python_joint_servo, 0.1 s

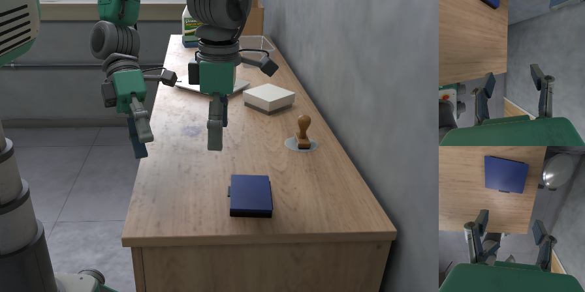R joints 128 3 35 93 -40 -49 52, 515 -98 154, 0 -1 -100, -3 -100 1, 80. L joints 131 -14 38 124 -8 34 64, 381 -96 123, 36 -65 -67, 32 -59 74, 66. Torso joints 338. Base. Camera 563 -735 468, -6 88 -47, 100 8 1
right.servo_j([2.238, 0.056, 0.619, 1.627, -0.702, -0.862, 0.912])
right.gripper.move(0.080)
left.servo_j([2.279, -0.239, 0.661, 2.169, -0.133, 0.599, 1.111])
left.gripper.move(0.066)
torso.move(0.338)
base.move(0.000, 0.000, 0.000)

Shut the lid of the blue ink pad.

finish()
